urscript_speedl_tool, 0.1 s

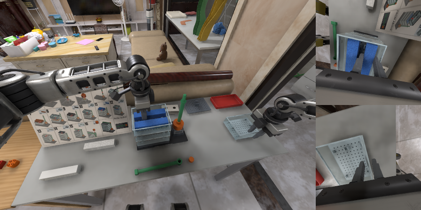R 458 504 278, 0 100 0, 18 0 -98, 22. L -59 387 306, 0 100 0, -19 0 98, 28. Base. Camera 1313, 0 74 68, 100 0 0

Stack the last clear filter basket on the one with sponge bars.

speedl(in_tool([0.000, 0.000, 0.016, 0.00, 0.00, 0.00]), a=5) # right
rq_move(203) # right
speedl(in_tool([0.002, 0.002, 0.015, -0.01, 0.04, 0.00]), a=5) # left
rq_move(255) # left
set_base([0.000, 0.000, 0.00])
